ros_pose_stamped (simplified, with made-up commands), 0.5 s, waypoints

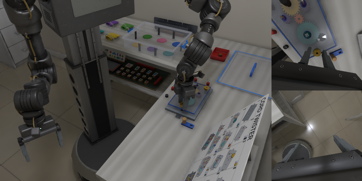R 333 -402 96, 23 -13 -97, -1 -99 13, 110. L 444 199 52, 0 0 -100, 93 -36 0, 37. Base. Camera 953 -413 789, -63 44 -64, 60 80 -4
right_pose: {position: {x: 0.3334, y: -0.4022, z: 0.0958}, orientation: {x: 0.991, y: 0.000, z: 0.115, w: 0.063}}
right_gripper: {position: 0.1100}
left_pose: {position: {x: 0.4444, y: 0.1991, z: 0.0518}, orientation: {x: -0.826, y: -0.564, z: 0.001, w: 0.001}}
left_gripper: {position: 0.0371}
base: {forward: 0.0000, left: 0.0000, turn_left: 0.000}

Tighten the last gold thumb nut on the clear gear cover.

right_pose: {position: {x: 0.3331, y: -0.4023, z: 0.0956}, orientation: {x: 0.991, y: 0.000, z: 0.115, w: 0.063}}
left_pose: {position: {x: 0.4449, y: 0.1978, z: 0.0530}, orientation: {x: -0.338, y: -0.941, z: 0.000, w: -0.001}}
